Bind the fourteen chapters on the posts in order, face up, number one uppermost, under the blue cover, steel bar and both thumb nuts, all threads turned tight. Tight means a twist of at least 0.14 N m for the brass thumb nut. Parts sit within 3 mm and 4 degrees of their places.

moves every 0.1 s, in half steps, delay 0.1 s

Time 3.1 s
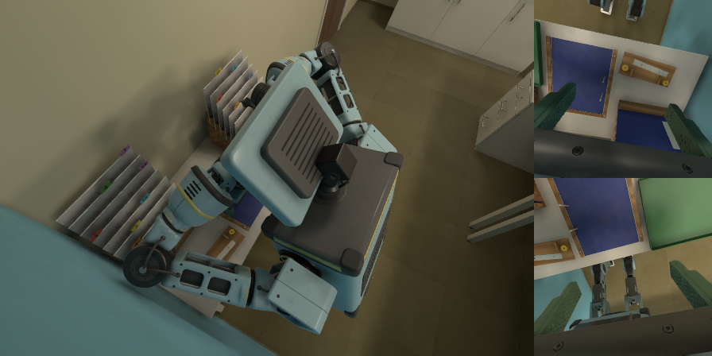C560 R504688388500600501551499586110e552645447 L487688333500600499449499414110e438660283

hold
R502490499e487520503 L502492499e503486495
R503472497501500502500e471542503 L502474499501500502500e511460485
R503456497503500503500e468542496 L502456499503500503500e519442479
R502454499e475532487 L502454499e522442476
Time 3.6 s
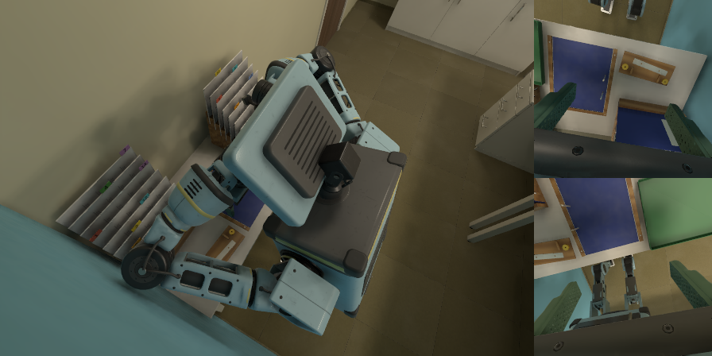C560 R505682388499600502551499586110e547651447 L488682333498600500449499414110e440653280

R500468500499500498500e484528482 L500464500e522454476
R497488503497500497500e490532485 L497484503499500498500e515476484
R495506504497500497500e492526491 L494502502497500497500
hold
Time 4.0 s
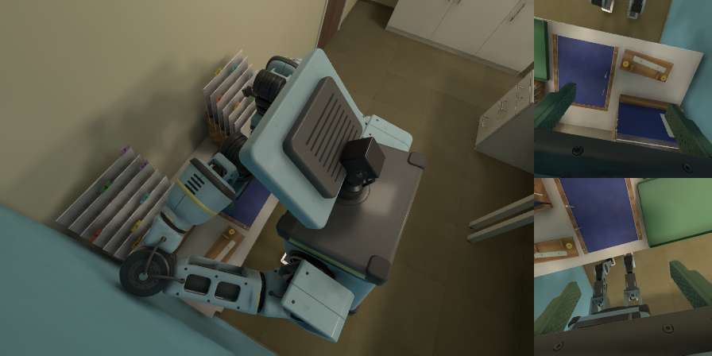C560 R504678388500600500551500586110e545657444 L488678334499600499448499414110e443647276

L499502498
hold
L499498498
B500499500
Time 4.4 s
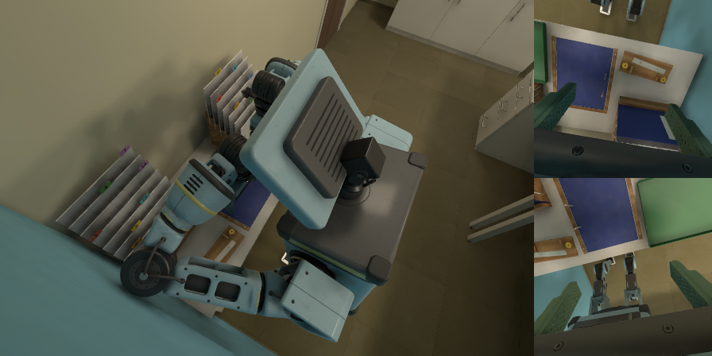C560 R504678388500600500551500586110e544657444 L487678334500600499449499414110e443647276

B500493500
B500485500
R501500504 B500477500
R504500507500500500500 B500472500
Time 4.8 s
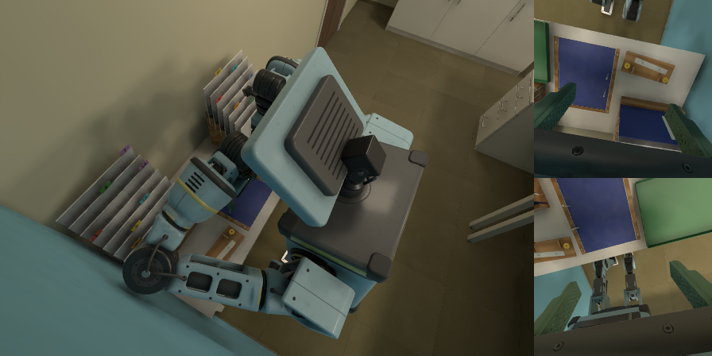C560 R507678393500600501551499586110e547657449 L490678338500600499449499414110e446647281

B500472500
B500475500
B500482500
B500490500
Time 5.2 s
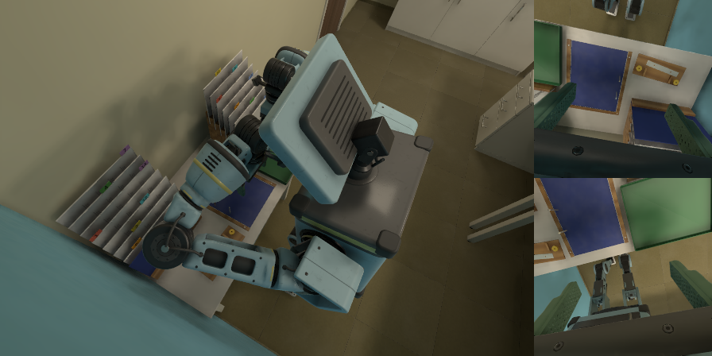C560 R513678403500600501551499586110e553657458 L496678348500600499449499414110e451647291

hold
hold
hold
hold
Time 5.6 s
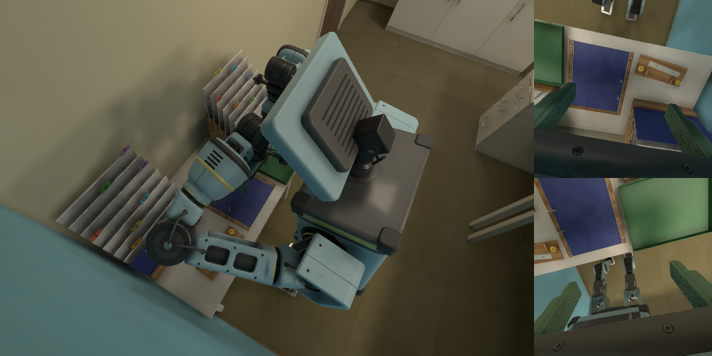C560 R513678403500600501551499586110e553657459 L496678348500600499449499414110e452647291

hold
hold
hold
hold
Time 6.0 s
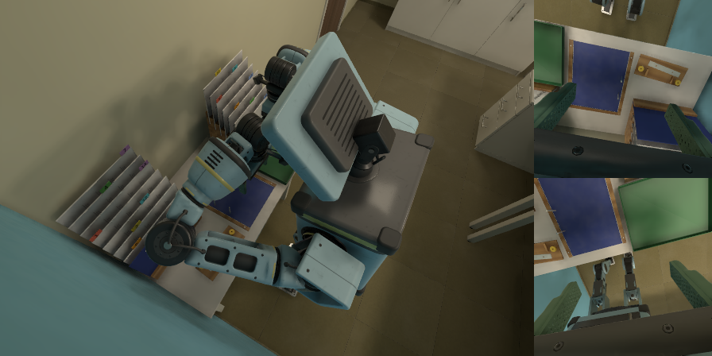C560 R513678403500600501551499586110e553657459 L496678348500600499449499414110e452647291

R502498490493500495500 L502502511506500495500e501496492
R507494481485502492484e504490502 L503504529512500487482e500494484
R513492466475504487500e512480505 L504504544520500477500e495514485
R516488454467506483475e516478507 L505506559526502472472
